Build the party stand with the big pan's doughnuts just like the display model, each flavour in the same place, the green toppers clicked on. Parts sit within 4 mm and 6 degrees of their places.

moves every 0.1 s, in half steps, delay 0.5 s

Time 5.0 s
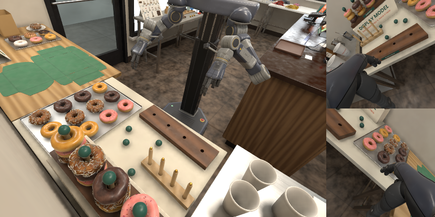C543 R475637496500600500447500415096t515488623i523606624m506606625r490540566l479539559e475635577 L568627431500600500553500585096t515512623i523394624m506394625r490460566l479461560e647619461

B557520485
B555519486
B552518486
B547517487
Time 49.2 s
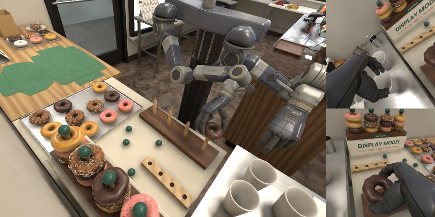C543 R561626361510587451402500479073t515502624i524590625m506591625r490542558l478542552e535617443 L593607335500600500565500576040t515480625i524426625m506426625r490460566l479461559e651601401

R497560503
R499570504
R499576504
R499576504
R499570502
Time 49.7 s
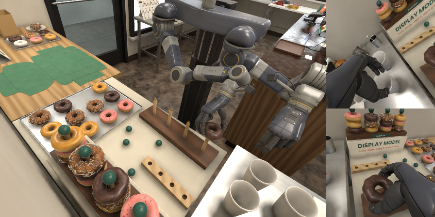C543 R561627361510587451402500479073t516503624i524590625m506591625r490542558l478542552e534618443 L593607335500600500565500576040t515480625i524426625m506426625r490460566l479461559e651601401

R499562502
R501546504
R501530504
R499514504
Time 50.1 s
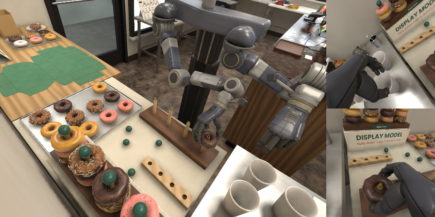C543 R561643361510587451402500479073t516503624i524590625m506591625r490542558l478542552e532624447 L593607335500600500565500576040t515480625i524426625m506426625r490460566l479461559e651601401

hold
hold
Rt500505500i499496500
R501500503t500502500i500499500m500499500
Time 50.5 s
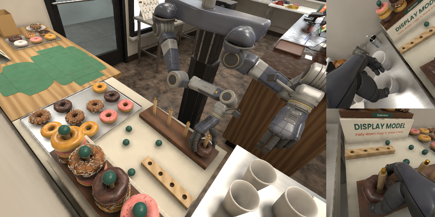C543 R561657361510587451402500479073t516503624i524590625m506591625r490542558l478542552e532628450 L593607334500600500565500576040t515480625i524426625m506426625r490460566l479461559e651601401

Rt500499500i500501500m500501500
Rt500498500i500502500m500503500
R499498504t500497500i500503500m500504500
R499496504t500496500i500504500m500505500
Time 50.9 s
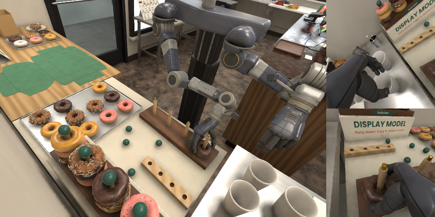C543 R560659361510587451402500479073t516503624i524590625m506591625r490542558l478542552e531629450 L593607335500600500565500576040t515480625i524426625m506426625r490460566l479461559e651601401

R499478504t500489500i500511500m500511500r500498503l500499502
R499456502t500489499i500511499m500511500r500497504l501497503
R505440504i500508499r500499506l500499503
R509432505l500500502
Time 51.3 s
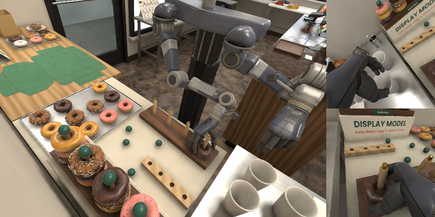C543 R561659361510587451402500479076t515501624i524591625m506593625r490542558l478542552e532629450 L593607335500600500565500576040t515480625i524426625m506426625r490460566l479461559e651601401

R503420509r500501503l500500502
R487414515r500500502
R454426519r500500502l500500502e473498487
R424444522e452516493
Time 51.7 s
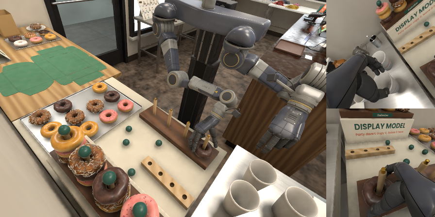C543 R561654361510587451402500479096t515490624i524603625m506604626r490540560l479540554e532628449 L593607335500600500565500576040t515480625i524426625m506426625r490460566l479461559e651601401

R404466524l500500502 L497498503
R398482524
R397492521
R395498519
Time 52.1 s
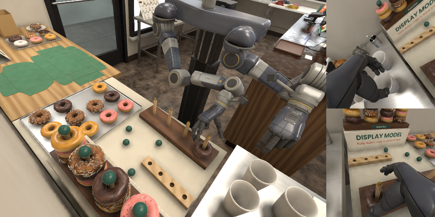C543 R561638363511587451402500479096t515488623i524606624m506606625r490540565l478540557e533624447 L593607334500600500565500576040t515480625i524426625m506426625r490460566l479461559e651601401

R395504519
R395508519
R395510519
R395512519
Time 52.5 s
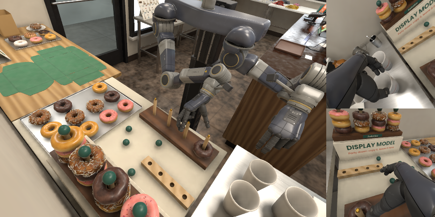C543 R542630367511587451402500479096t515488623i524606624m506606625r490540566l478540559e521630447 L593607334500600500565500576040t515480625i524426625m506426625r490460566l479461559e651601400

R397514519
R398516518
R398518518
R398520518
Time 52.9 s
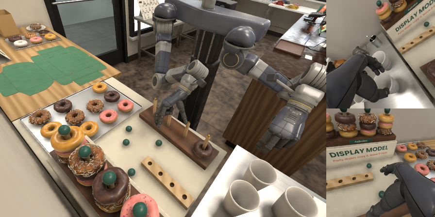C543 R522630370511587451402500479096t515488623i524606624m506606625r490540566l478540559e509637453 L593607335500600500565500576040t515480625i524426625m506426625r490460566l479461559e651601401

R398520518e466514533
R398522518
R398522518
R398524518
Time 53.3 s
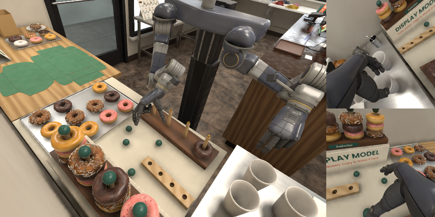C543 R496634374511587451402500479096t515488623i524606624m506606625r490540566l478540559e500643460 L593607335500600500565500576040t515480625i524426625m506426625r490460566l479461559e651601401

R398524518
R400528518
R400528518
R400528516
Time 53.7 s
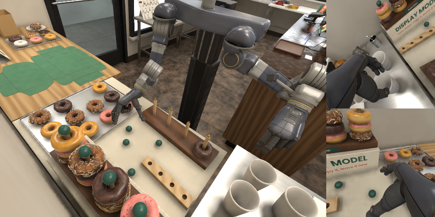C543 R474638377511587451402500479096t515488623i524606624m506606625r490540566l478540559e494646468 L593607335500600500565500576040t515480625i524426625m506426625r490460566l479461559e651601401

R407526516
R420526514
R442520511
R463512509
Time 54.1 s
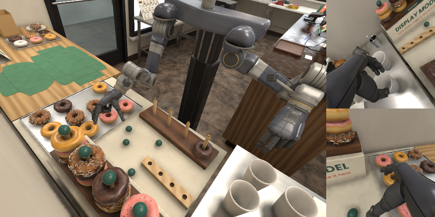C543 R454643380511587451402500479096t515488623i524606624m506606625r490540566l478540559e489647472 L593607335500600500565500576040t515480625i524426625m506426625r490460566l479461559e651601401

R483504507
R494500504
hold
hold
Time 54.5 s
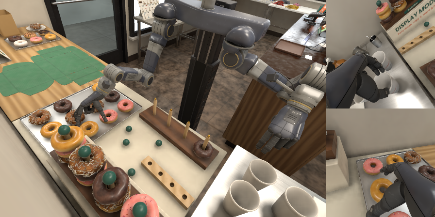C543 R431650383511587452402500479096t515488623i524606624m506606625r490540566l478540559e485646474 L593607335500600500565500576040t515480625i524426625m506426625r490460566l479461559e651601401

R501522503498502499500
R501544503
R501550503
R499544502
R499532504
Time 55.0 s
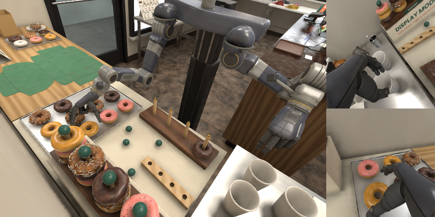C543 R426652384510587451402500479096t515488623i524606624m506606625r490540566l478540559e483646474 L593607335500600500565500576040t515480625i524426625m506426625r490460566l479461559e651601401

R499520504
hold
hold
hold
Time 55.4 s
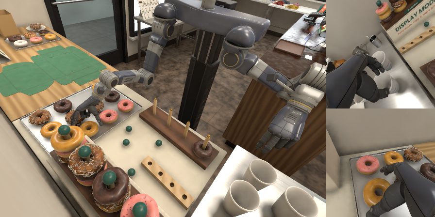C543 R426659384510586451402500480096t515488623i524606624m506607625r490540566l478540559e485648477 L593607335500600500565500576040t515480625i524426625m506426625r490460566l479461559e651601401

R501500503t500505501i499492501m500495500
hold
R499500502t500505501i500493501m500495500
R499500502t500506500i500495500m500495500
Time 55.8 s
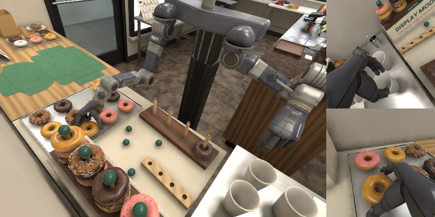C543 R426665384510586451402500480096t515488623i524606624m506606625r490540566l478540559e487649478 L593607335500600500565500576040t515480625i524426625m506426625r490460566l479461559e651601401

Rt500506500i500495500m500495500
Rt500501500i500501500m500495500
Rt500499501m500495500
Rm500495500
Rt500509501i500496500m500499500
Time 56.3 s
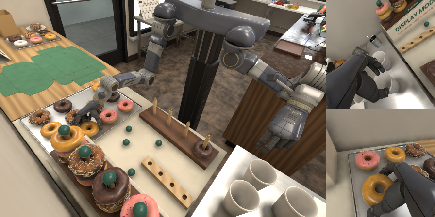C543 R426665384510586451402500480092t515493624i523598625m506602625r490540566l478540559e487649478 L593607335500600500565500576040t515480625i524426625m506426625r490460566l479461559e651601401

Rt500514501i500494500m500499500r500500497l501500498
hold
R499494502t499508501m500496500r500500497l501501497
R501474503i499495501m500495500r500500497
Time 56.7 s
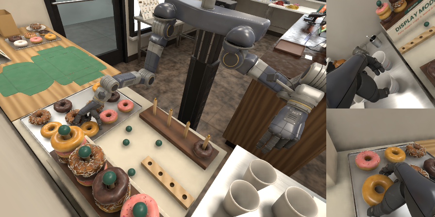C543 R426665384510586451402500480088t515494624i524598625m506596625r490540566l478540559e487649478 L593607335500600500565500576040t515480625i524426625m506426625r490460566l479461559e651601401

R508450502r500500497l500500498
R532438498t501506500r500500497l500500498
R559434492
R584444487t501506501r500501498l500501498
